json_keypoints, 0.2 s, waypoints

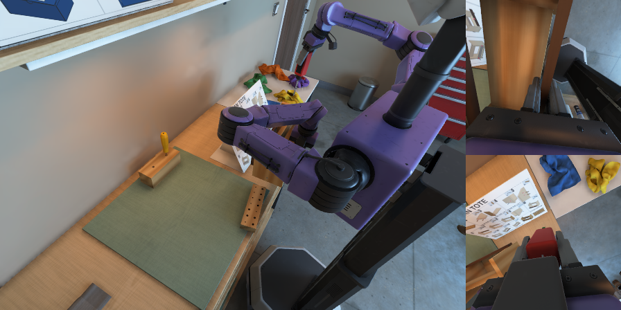R 530 -342 437, 26 0 -96, 0 -100 0, 46. L 291 -64 196, 0 1 -100, -96 -29 0, 16. Base. Camera 5 670 874, 47 -54 -70, -70 -71 9
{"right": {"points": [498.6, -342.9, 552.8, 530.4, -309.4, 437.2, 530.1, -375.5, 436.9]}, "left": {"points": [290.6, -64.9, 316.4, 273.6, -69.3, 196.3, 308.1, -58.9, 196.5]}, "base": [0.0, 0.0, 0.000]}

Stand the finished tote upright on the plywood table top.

{"right": {"points": [498.0, -341.3, 553.2, 529.7, -312.9, 437.5, 529.6, -369.1, 437.3]}, "left": {"points": [288.7, -64.1, 318.9, 280.7, -66.1, 198.7, 299.9, -60.3, 199.0]}, "base": [0.1, 0.0, 0.002]}
